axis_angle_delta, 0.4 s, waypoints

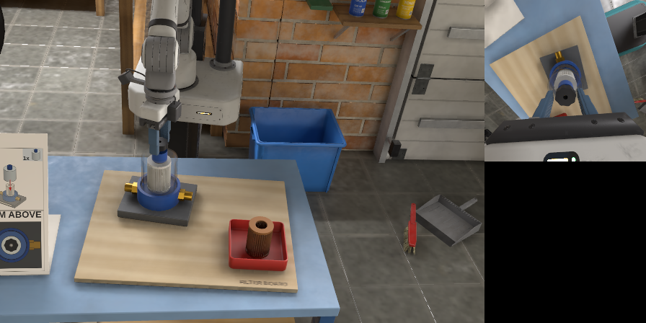R 603 42 198, 0 0 -100, -96 28 0, 46. Base. Camera 1702 205 972, -81 2 -59, -4 99 10

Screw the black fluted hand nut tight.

position: 0.0 0.0 0.0; rotation: 0.00 0.00 1.00 45.2
